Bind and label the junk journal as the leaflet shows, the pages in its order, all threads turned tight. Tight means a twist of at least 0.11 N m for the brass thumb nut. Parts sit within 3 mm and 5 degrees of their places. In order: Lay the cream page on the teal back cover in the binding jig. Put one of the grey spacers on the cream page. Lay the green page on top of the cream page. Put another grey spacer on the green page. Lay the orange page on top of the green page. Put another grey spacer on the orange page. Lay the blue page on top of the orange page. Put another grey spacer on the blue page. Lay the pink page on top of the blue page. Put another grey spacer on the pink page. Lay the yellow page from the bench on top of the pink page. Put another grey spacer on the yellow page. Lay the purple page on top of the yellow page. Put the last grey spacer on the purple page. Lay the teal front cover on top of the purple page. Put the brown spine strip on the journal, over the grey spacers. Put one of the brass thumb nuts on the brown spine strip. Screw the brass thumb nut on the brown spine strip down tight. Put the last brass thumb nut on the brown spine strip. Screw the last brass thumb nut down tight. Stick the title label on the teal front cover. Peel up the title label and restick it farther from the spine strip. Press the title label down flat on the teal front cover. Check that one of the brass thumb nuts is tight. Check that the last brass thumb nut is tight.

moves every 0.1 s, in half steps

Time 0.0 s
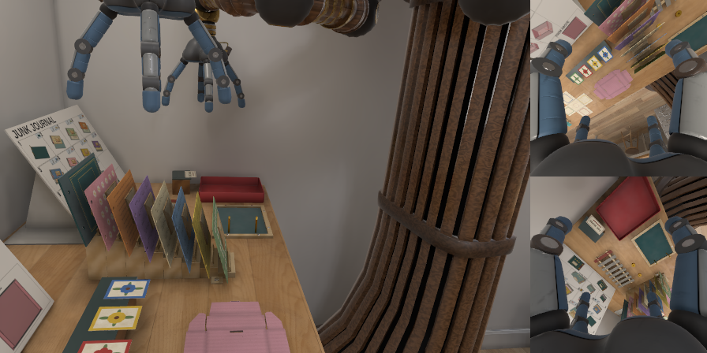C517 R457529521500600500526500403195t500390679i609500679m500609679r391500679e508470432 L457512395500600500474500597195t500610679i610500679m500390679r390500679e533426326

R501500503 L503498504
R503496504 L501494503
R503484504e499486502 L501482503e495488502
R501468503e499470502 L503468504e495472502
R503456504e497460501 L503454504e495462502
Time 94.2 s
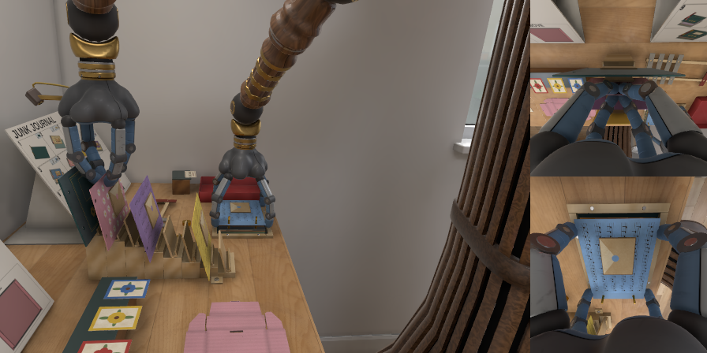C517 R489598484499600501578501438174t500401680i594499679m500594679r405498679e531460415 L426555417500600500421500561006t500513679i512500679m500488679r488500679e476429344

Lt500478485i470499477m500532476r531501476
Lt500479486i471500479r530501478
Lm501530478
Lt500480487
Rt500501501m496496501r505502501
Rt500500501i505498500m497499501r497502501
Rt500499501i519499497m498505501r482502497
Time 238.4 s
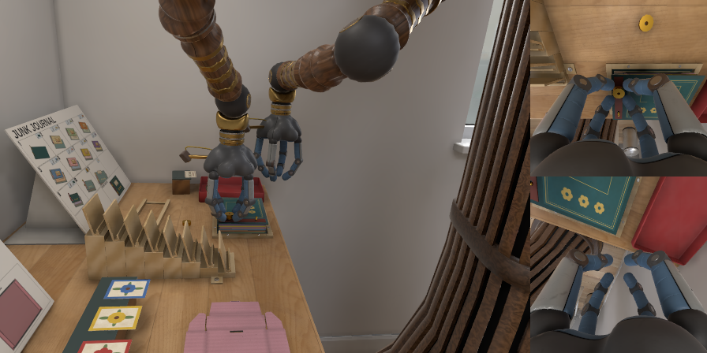C517 R513579516500600500531500595036t500472679i527500679m500528679r472500679e544491418 L482591465500600500421500562029t500525678i524500678m500476678r476500678e473461380

Lt500502501i502500501
hold
hold
L502484501
L502466496500502500500
L496444476500510500500
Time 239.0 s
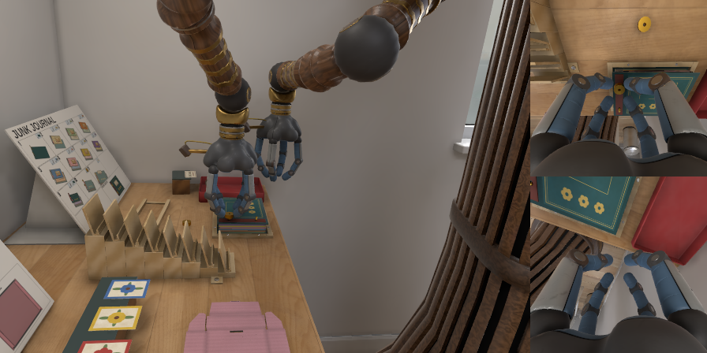C517 R513579516500600500531500595036t500472679i527500679m500528679r472500679e544491418 L482586464500600500422500563035t500527679i528500679m500473678r473500679e472458379

R501500498 L494432453500518500500
R495500487 L488430434500524500500
R486498473 L487434422500530500500
R473500451 L485436417498532499500
R462500432 L487436418498532499500
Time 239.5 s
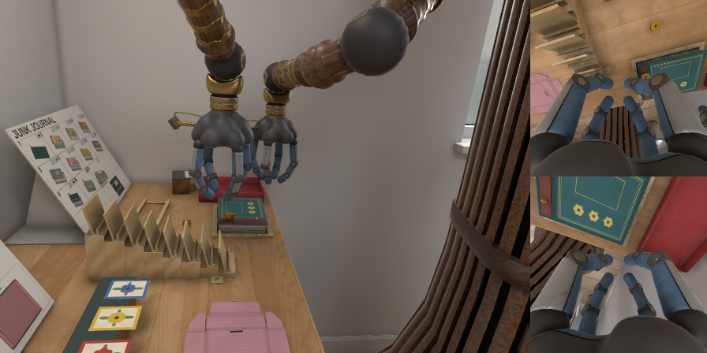C517 R508580507500600500531500595036t500472679i527500679m500528679r472500679e546488414 L478568444499600500441499581035t500527679i528500679m500473678r473500679e471440361

R455500423 L486436420498532499500e514428431
R453502419 L485436421498532499500e519428429
R451502418 L485438421498532499500m500499500e524428427
R452500416 L485438421499530497500e530430430
R454500417 L486438424499530497500
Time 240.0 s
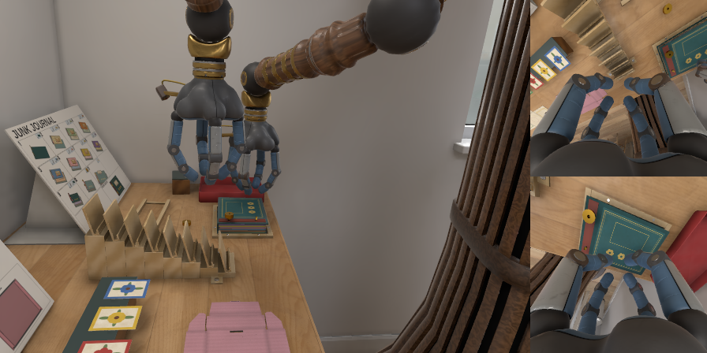C517 R494580484501600500531500595036t500472679i527500679m500528679r472500679e553479405 L474551422500600501468499595036t500528679i528500679m500472678r473500679e478419340

R453502419 L487440427498528499500
R454502422 L490450437498524499500
R457504428 L492462452498520499500e530480448
R469518449 L494474471498514499500e521506452
R483532472 L497484483e513512469
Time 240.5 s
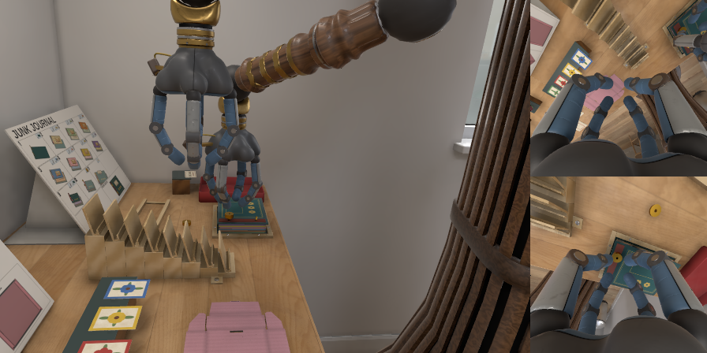C517 R483583466501600501531499595036t500472679i527500679m500528679r472500679e556474402 L471540407500600500487500599036t500528679i528500679m500472678r473500679e487409325

R494530490 L501492494500502500500e507510486
R500520500 Le503506495
R504508502
R505502503
hold
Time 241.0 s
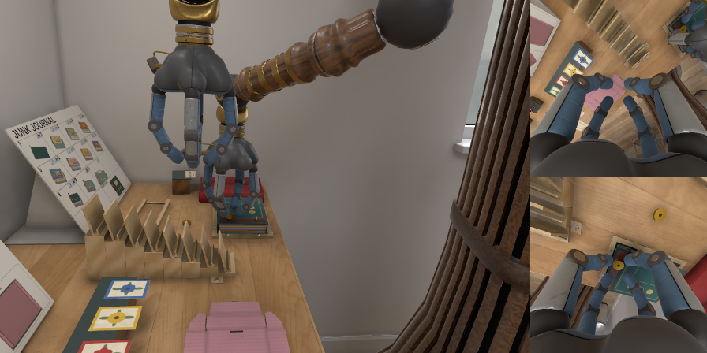C517 R483587465500600500531500595036t500472679i527500679m500528679r472500679e556477402 L471539407500600500488500599036t500528679i528500679m500472678r473500679e488410323

hold
hold
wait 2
R502508501
R502516501t500502500i497500500m500497500r503500500
R502516501t500508500i491500500m500491500r509500500
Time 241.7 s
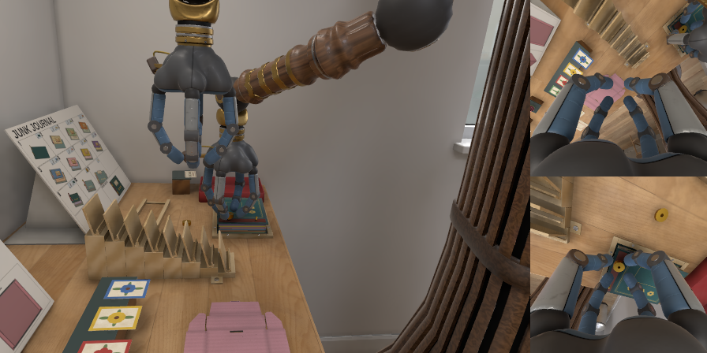C517 R482589465500600500531500595035t500473679i527500679m500527679r472500679e556478403 L471539407500600500488500599036t500528679i528500679m500472678r473500679e488410323

R502512501t500512500i488500500m500488500r513500500
R501506503t500504500i497500499m500497499r503500499
Rt500503498i493500496m500493496r507500496
R502500501t500506496i488500493m500488493r511500493
Ri489500495m500489495r510500495
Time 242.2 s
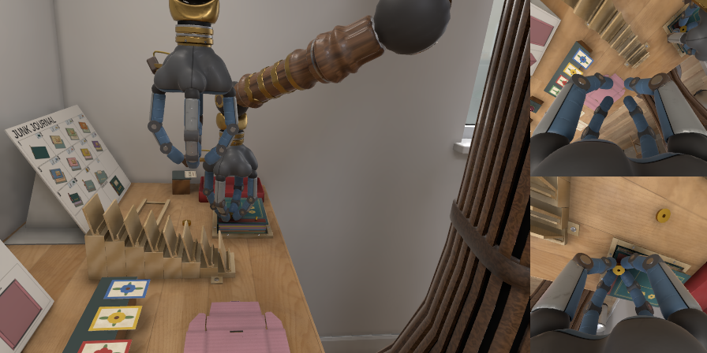C517 R482591465500600500531500595020t500481678i519500679m500520678r480500678e556479403 L471539407500600500488500599036t500528679i528500679m500472678r473500679e488410323

Rt500505497
hold
Rm501491495
hold
R502498501500510500500
R502498501500528500500
R502498501499554502500
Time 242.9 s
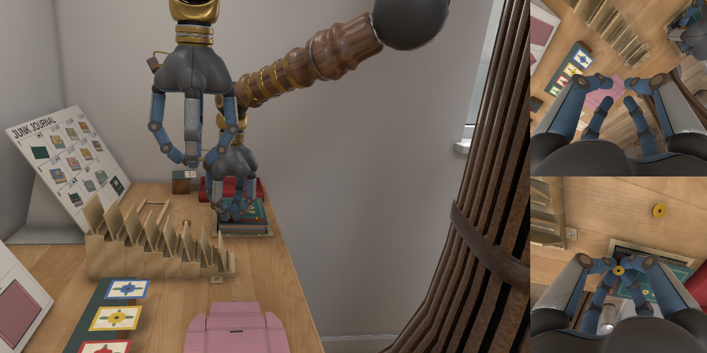C517 R482591465500600500545500589018t500481677i518499678m500519678r481500678e555477403 L471539407500600500488500599036t500528679i528500679m500472678r473500679e488410323

R502498501499582502500t500506497i489501494m500489495r511500495
R502498501500598500500t500508496i486501492m499487493r513499493
R502498501500600500500
R502498501500598500500
R502498501500598500500t500507496i487502493
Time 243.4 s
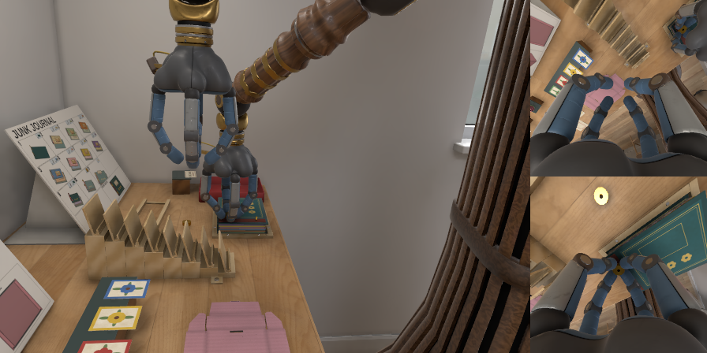C517 R482591465500600500598500518017t500482677i518499678m501519678r482501678e546465404 L471539407500600500488500599036t500528679i528500679m500472678r473500679e488410323

R502498501500598500500
R502498501500598500500r513498493
R502498501500598500500
R502498501500598500500
R502498501500598500500
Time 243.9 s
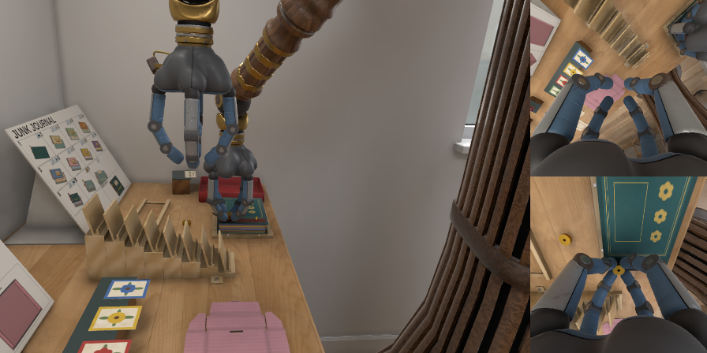C517 R482591465500600500578500438017t500482677i518499678m501519678r482500678e537454407 L471539407500600500488500599036t500528679i528500679m500472678r473500679e488410323

R502498501500598500500i486503492m498487493
R502498501500598500500
R502498501500598500500
R502498501500598500500
R502498501500598500500
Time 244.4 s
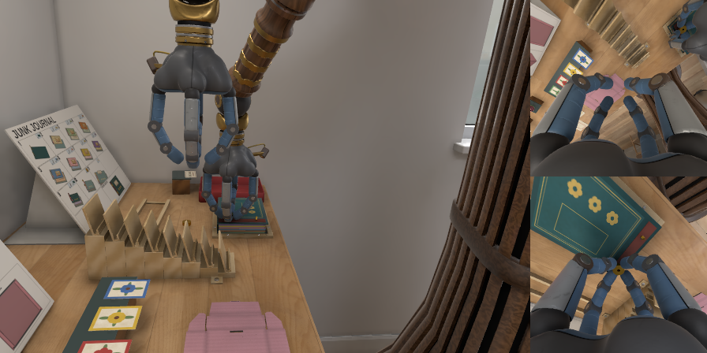C517 R482591465500600500495500400017t500481677i518499678m500518678r482500678e530445411 L471539407500600500488500599036t500528679i528500679m500472678r473500679e488410323

R502498501500598500500
R502498501500598500500
R502498501500598500500
R501498503499598502500
R502498501499598502500
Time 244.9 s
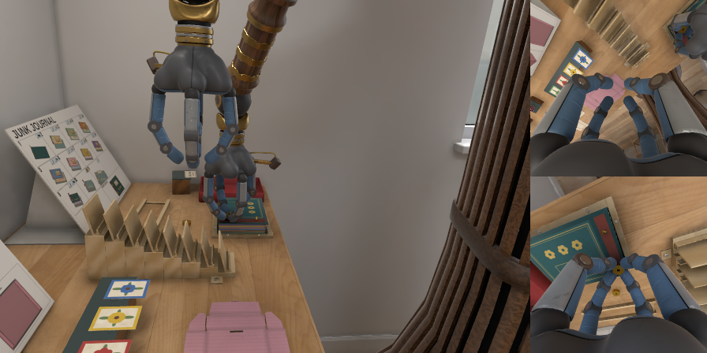C517 R482592465500600500411500454017t500481677i518499678m500518678r482500678e524438417 L471539407500600500488500599036t500528679i528500679m500472678r473500679e488410323

R502498501500596500500t500508496i487503493m498488494r512498494
R501498503498594499500
R501498503497594501500e481490520
R504498502500588500500e496502503 Le498506499
R504498502500568500500e512520484
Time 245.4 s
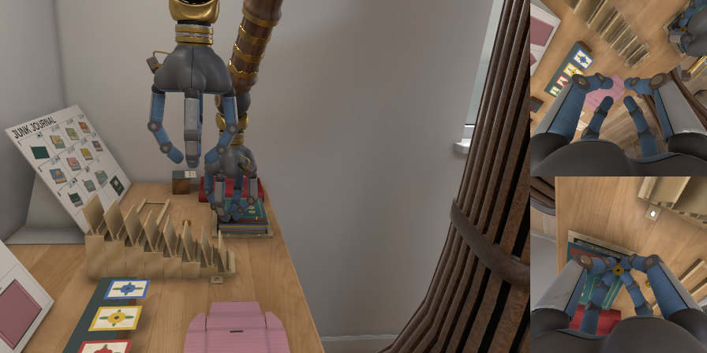C517 R482592465500600500405500532017t500481678i518500678m499518678r481499678e520434421 L471539407500600500488500599036t500528679i528500679m500472678r473500679e488410323

R504498502500546500500t500506497i492502496m500493496r509500495e523532476
R504498502500526500500t500501499i498500499m500498499r502500499e522530477
R504498502499504502500t500499500i501500500m500501500r499500500e521528479
R503500504499478502500t500498500i501500500m500501500r499499500e532540471
R503500504500454500500t500498500i502500500m500501500r498499500e555566456
